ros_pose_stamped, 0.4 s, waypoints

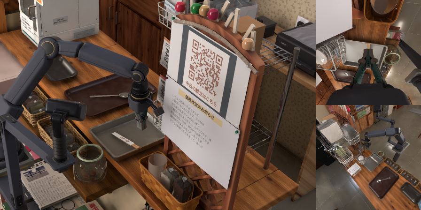R 516 -257 170, 11 2 -99, -98 -15 -11, 0. Camera -287 -1327 1224, 51 63 -58, 80 -59 6
pose: {position: {x: 0.5163, y: -0.2569, z: 0.1703}, orientation: {x: -0.757, y: 0.651, z: -0.036, w: 0.041}}
gripper: {position: 0.0000}

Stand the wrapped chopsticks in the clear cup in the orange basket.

pose: {position: {x: 0.5244, y: -0.1997, z: 0.0716}, orientation: {x: -0.731, y: 0.673, z: 0.081, w: 0.079}}
gripper: {position: 0.0360}
